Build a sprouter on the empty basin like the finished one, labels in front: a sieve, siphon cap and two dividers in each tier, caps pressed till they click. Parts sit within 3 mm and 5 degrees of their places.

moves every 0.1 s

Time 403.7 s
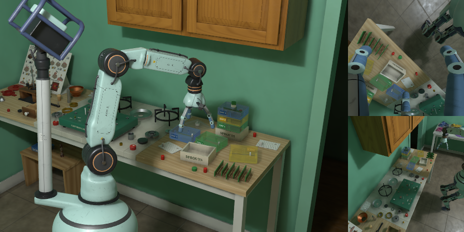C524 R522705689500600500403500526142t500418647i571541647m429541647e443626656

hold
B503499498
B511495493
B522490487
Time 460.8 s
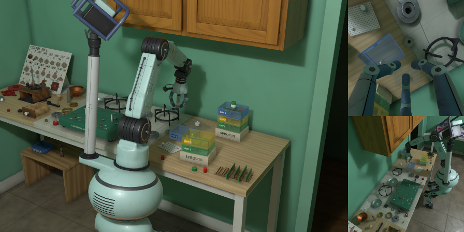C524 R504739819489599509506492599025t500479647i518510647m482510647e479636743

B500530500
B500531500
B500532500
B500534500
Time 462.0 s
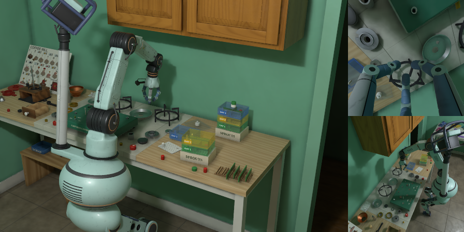C524 R465739843489599509506492600025t500479647i518510647m482510647e439636767

B500540500
B500541500
B500540500
B500541500
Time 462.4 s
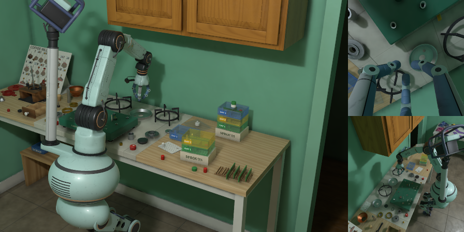C524 R450739852489599509506492600025t500479647i518510647m482510647e424636777

B500541500
B499540500
B499540500
B500540500
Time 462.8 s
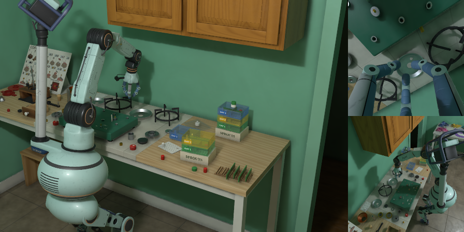C524 R434739862489599509506492600025t500479647i518510647m482510647e409636786

B500539500
B500539500
B500539500
B500538500
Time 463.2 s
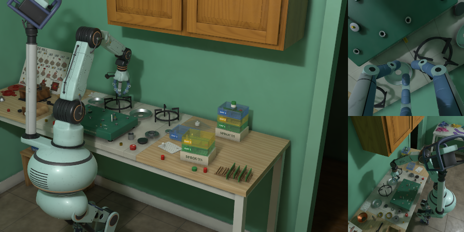C524 R420739871489599509506492600025t500479647i518510647m482510647e394636795

B500537500
B500536500
B500535500
B500534500
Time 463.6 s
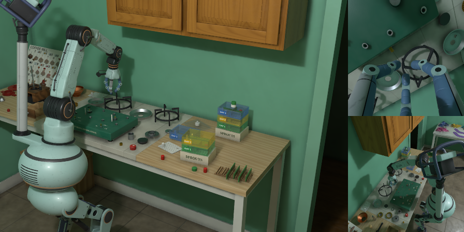C524 R406739879489599509506492600025t500479647i518510647m482510647e381636803

B500534500
B500533500
B500531500
B500530500
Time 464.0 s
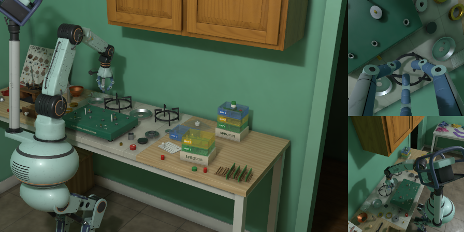C524 R394739887489599509506492600025t500479647i518510647m482510647e369636811

B500528500
B500527500
B500525500
B500524500
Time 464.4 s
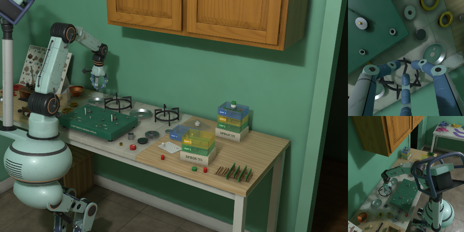C524 R384739893489599509506492600025t500479647i518510647m482510647e359636817

B500522500
B500520500
B500519500
B500518500
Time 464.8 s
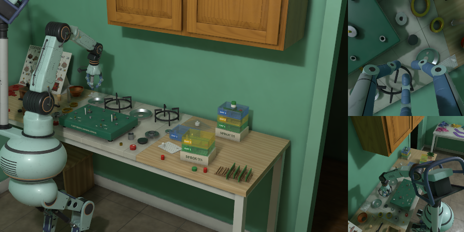C524 R376739898489599509506492600025t500479647i518510647m482510647e351636822

B500515500
B500513500
B500512500
B500510500
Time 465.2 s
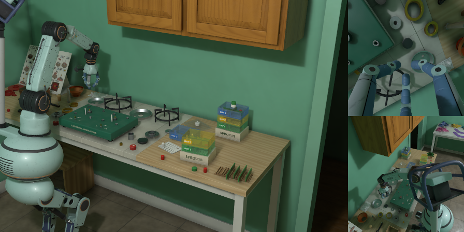C524 R371739901489599509506492600025t500479647i518510647m482510647e345636825

B500508500
B500506500
B500504500
B500502500
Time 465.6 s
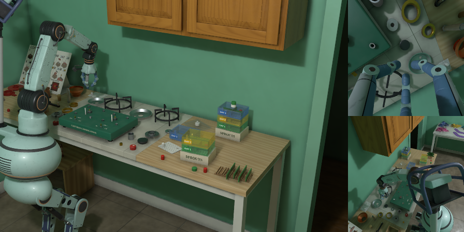C524 R368739903489599509506492600025t500479647i518510647m482510647e343636827

hold
hold
R499500509500505501500
R498501520500512502500
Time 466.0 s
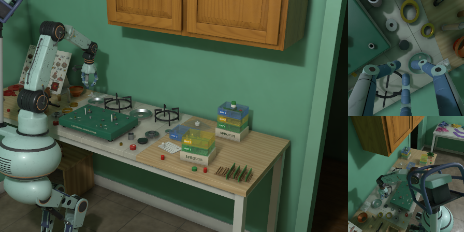C524 R368738904488599509509492599025t500479647i518510647m482510647e343636828

R496504536499520504500
R494509550498528505500
R493519558498532506500
R493529560498533507500
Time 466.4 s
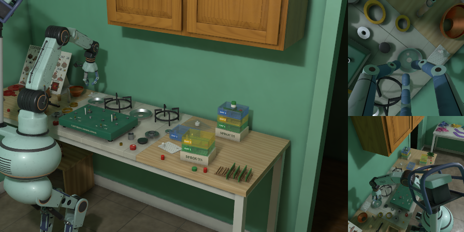C524 R366743924485598511546497589025t500479647i518510647m482510647e346647842

R494536560498534507500
R494538560499534508500
R493538559499533508500
R494536555498530507500
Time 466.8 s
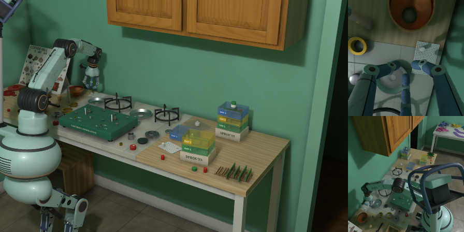C524 R362759950481597515583508555025t500479647i518510647m482510647e349671861

R495528542498523506500
R497518527500515504500
R499508513501508502500
hold
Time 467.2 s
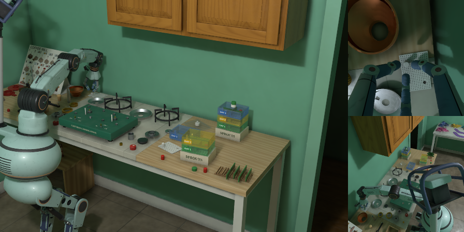C524 R361767963479596518593514533025t500479647i518510647m482510647e349691870

hold
hold
R500506501500500499500
R500511502
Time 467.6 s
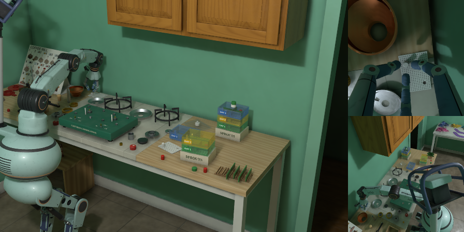C524 R361768963480596518594514532025t500479647i518510647m482510647e349692870

R500513502
R500512501t500505500i496497500m504498500
R500511500
R500510500t500505500i495497500m505498500
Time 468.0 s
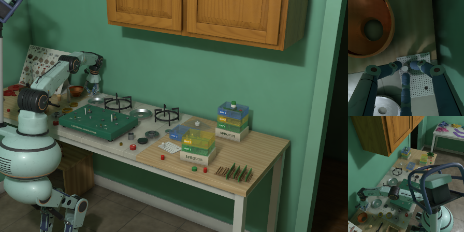C524 R361774964480596518594514532019t500483647i515509647m484509647e349695871

R500507500t500505500i495497500m505497500
Rt500505500i495498500m505497500
Rt500505500i495497500m505497500
Rt500504498i495497497m505497497
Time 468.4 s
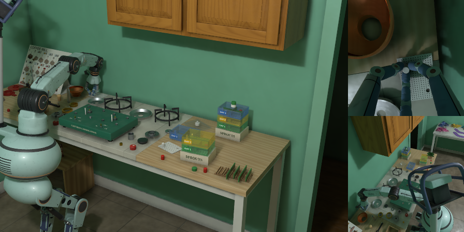C524 R361775964480596518594513533011t500487648i512507648m488507648e350696871

Rt500509494i487493491m512493492
Rt500515491i480489486m519489487
R500498500t500516491i480489486m519489487
R500491500
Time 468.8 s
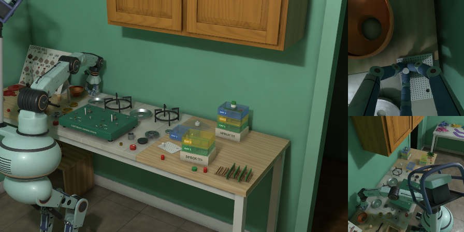C524 R361775964480596518594514533008t500488646i511506646m489506646e350696871

R500481500t500515492
R500467500
R500455498500501500500
R503450493499504500500
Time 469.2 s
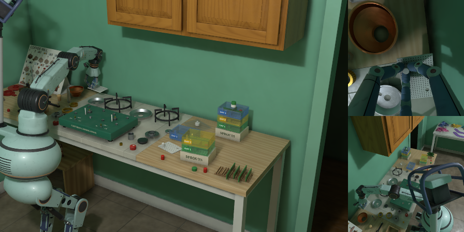C524 R361762964480596519594513532008t500488646i510506646m489506646e349689869

R507450484498508501500
R518455468495518501500
R527462451493528502500
R532476442492533502500
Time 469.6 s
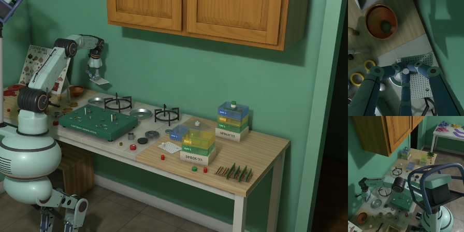C524 R368742950483597518599516505008t500488646i510506646m489506646e350667858

R533490440492534501500
R534498440492535501500
R534500439492535501500
R533501440493535501500
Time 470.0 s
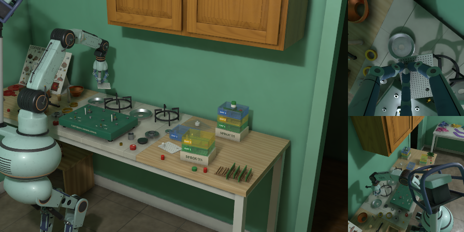C524 R385740921490599514584516448008t500488646i510506646m489506646e352649842

R533501440494535500500
R534500440494535500500
R532500444495533500500
R525501456496526499500i482489488m519489487
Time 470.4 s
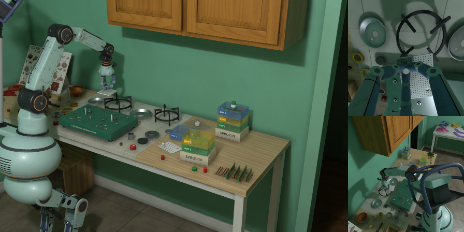C524 R399740895496599511548511413008t500488646i510506646m489506646e353640828

R516501471497517499500
R508500486498508499500
R503500496499502500500
hold
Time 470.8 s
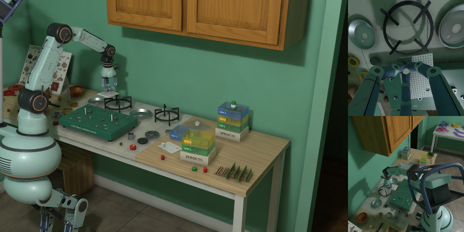C524 R402740890497600509537510408008t500488646i511506646m489506646e353638825

hold
hold
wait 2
B500498500
B500494500
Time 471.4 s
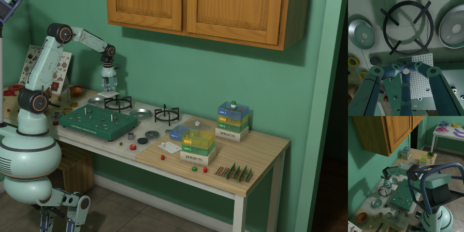C524 R402740890498600509538509408008t500488646i511506646m489506646e353638825

B500491500
B499489500
B499486500
B499483500
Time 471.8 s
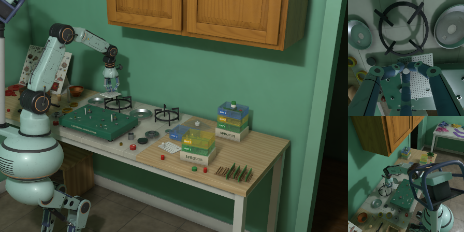C524 R406740887498600509538509408008t500488646i511506646m489506646e357638822

B499481500
B499479499
B499477499
B499474500
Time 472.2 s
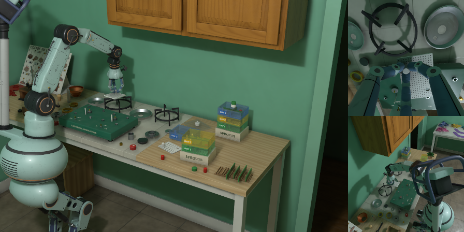C524 R414740882498600509538509408008t500488646i511506646m489506646e365638817

B499471500
B499469500
B499468500
B498467499
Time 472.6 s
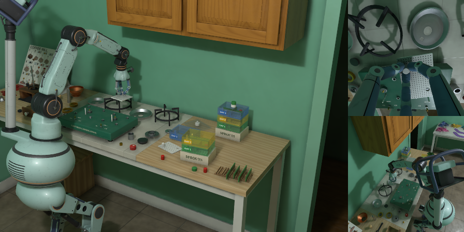C524 R425740874498600509538509408008t500488646i511506646m489506646e376638809

B498465499
B498464500
B499463500
B499462499
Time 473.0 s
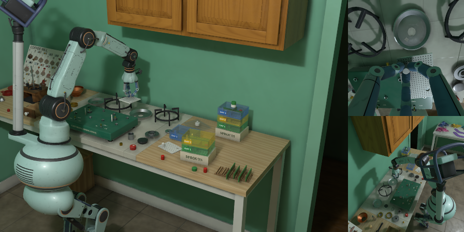C524 R438740865498600509537509408008t500488646i511506646m489506646e389638800

B498461499
B498461500
B498461500
B498461500
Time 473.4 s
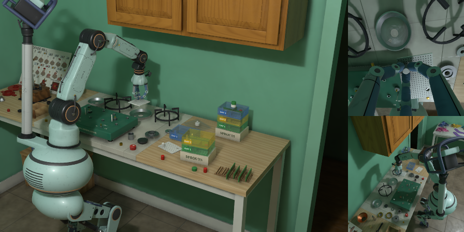C524 R452740855498600509537509408008t500488646i511506646m489506646e403638791

B498460499
B499461499
B499461500
B498463500
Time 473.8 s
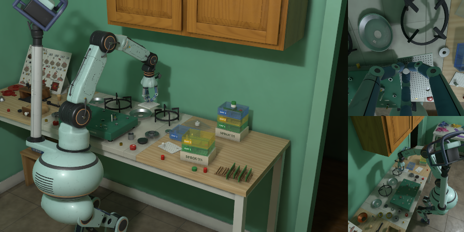C524 R465740847498600509537509408008t500488646i511506646m489506646e417638781

B498464499
B498465499
B499466500
B499467500
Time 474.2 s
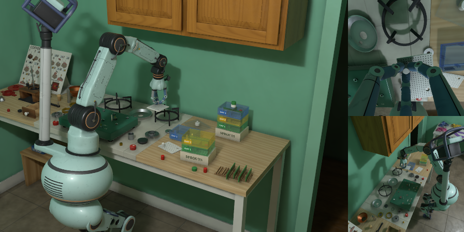C524 R480740836498600509537509408008t500488646i511506646m489506646e430638772

B499469500
B498472500
B499473500
B499475499
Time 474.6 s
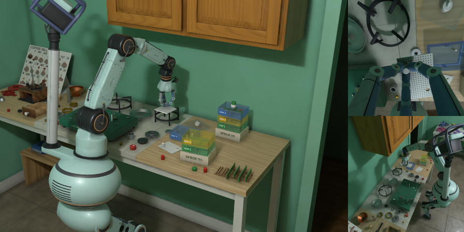C524 R490740829498600509537509408008t500488646i511506646m489506646e441638764

B499478499
B499480500
B499483500
B499485500
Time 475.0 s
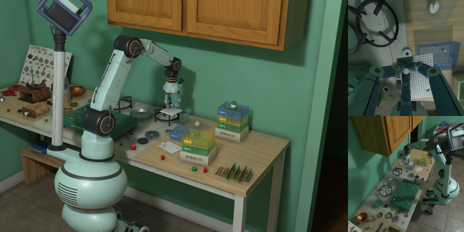C524 R498740824498600509537509408008t500488646i511506646m489506646e448638759

B500488500
B500491500
B500494500
B500496500
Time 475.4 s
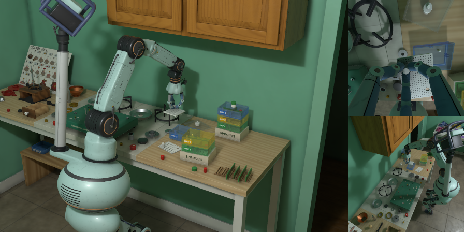C524 R501740821498600509537509408008t500488646i511506646m489506646e451638757

hold
hold
hold
R504492491499505500500
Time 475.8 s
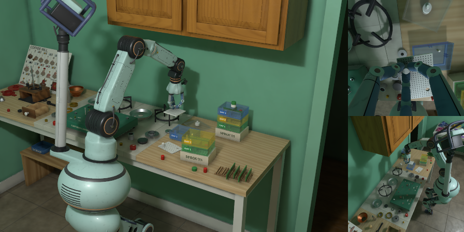C524 R502740821498600509537509408008t500488646i511506646m489506646e452638757

R511484480499512500500
R519475465499521499500
R525471453498528499500
R528478446498532498500
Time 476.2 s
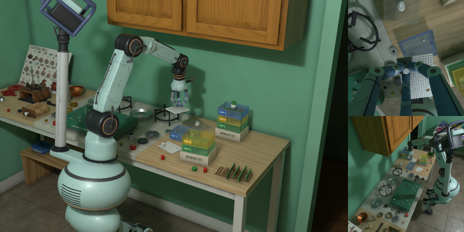C524 R510730807501600508509508401008t500488646i511506646m489506646e449633749

R529489444498533498500
R530497444498533498500
R530499443499534498500
R530500444499534497500
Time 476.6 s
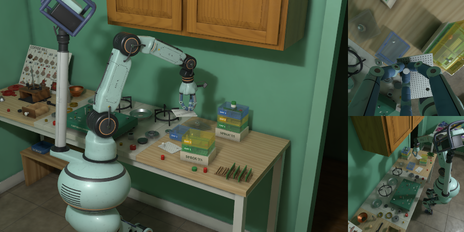C524 R523727783507600505459507409008t500488646i511506646m489506646e448630741

R530501444499533496500
R530503444500533496500i483489489m520489486
R529507446501532496500
R524519455501527497500
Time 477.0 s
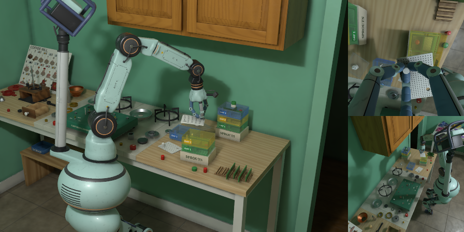C524 R536728759513599501421511439008t500488646i511506646m490506646e451630736

R518529467501520497500
R510528482500511498500
R503521493
R501510499
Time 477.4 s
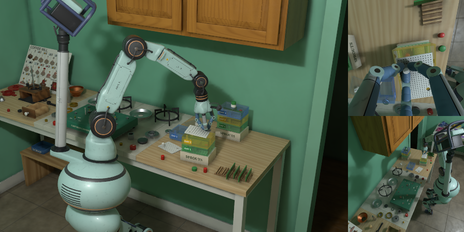C524 R541738749515599499412513455008t500488646i511505646m490506646e457633736

R500503500
hold
hold
R500502500499501498500
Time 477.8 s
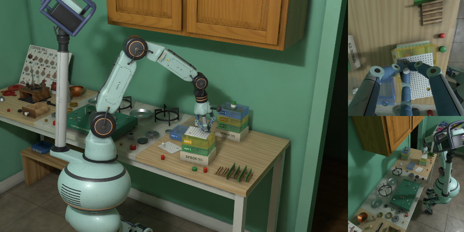C524 R541740749516599499412514455008t500488646i511505646m490506646e457633736

R500503501498502496500
R500504501497502495500
R500503501497501495500
R500502500499500497500
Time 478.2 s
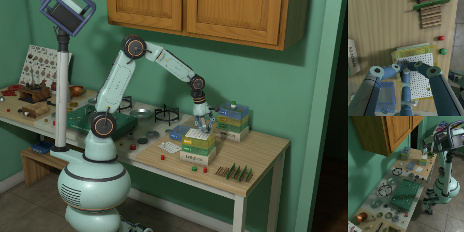C524 R541742749523597495412518456008t500488646i511505646m490506646e456632737

R500502500500500498500i482490489m519488487
R500503500
R500505500
R500506500
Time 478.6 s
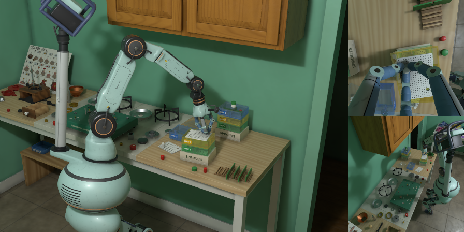C524 R541743749524597495412519457008t500488646i511506646m489506646e456633737

R500506500
R499505499
R498504499
R498505499
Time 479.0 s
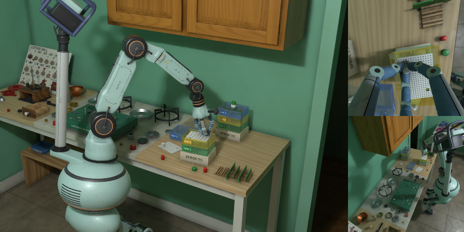C524 R541745749524597495412520457008t500488646i511506646m489506646e457633737

R499506500
R500508500500500502500
R501509501499500504500
R502508501498500504500
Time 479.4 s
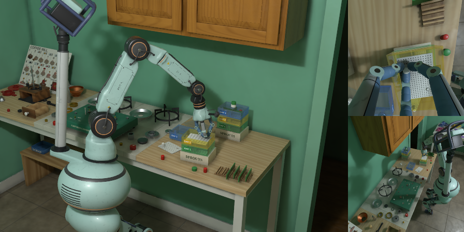C524 R541749749520598494411516456008t500488646i511506646m489506646e460634738

R501506501499499503500t500511494i486492492m515491490
R500503500t500504498i495497498m505497497
Rt500499500i501500500m499500500
Rt500497500i503501500m498501500
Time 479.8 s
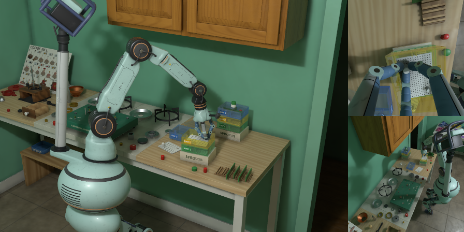C524 R541750749518598494411514456011t500486646i512507647m488507646e461636738

Rt500496500i503501500m497501500
hold
Ri502501500
Ri501501500m499501500
Rt500499500i501501500m499501500
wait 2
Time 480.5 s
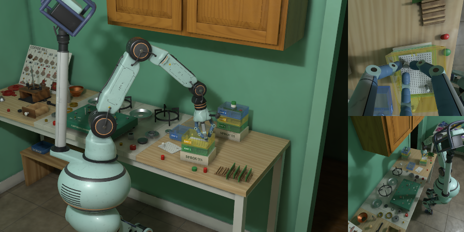C524 R541750749519598494411514456019t500482646i515508647m485509646e461636738

Ri500501500
hold
R500499500499500500500
R500493500
R497484501499498501500
R488475500498489502500
